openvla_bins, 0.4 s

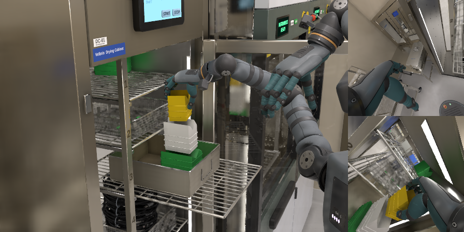R 16 -53 1323, -20 71 68, -85 -46 23, 67, tips 15 7 125, 21 88 126, 4 90 125, -13 87 122, -28 90 109. L 246 -19 857, 2 95 30, 95 -11 28, 96, tips 15 12 123, 21 -106 124, 4 -106 125, -13 -107 122, -28 -104 102. Camera 612, -2 -95 -30

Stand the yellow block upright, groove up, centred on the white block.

128 130 129 128 128 128 139 127 127 129 128 128 128 128 128 128 128 127 128 128 128 128 128 128 128 128 128 128 255 128 128 128 128 128 128 128 128 128 128 128 128 128 128 128
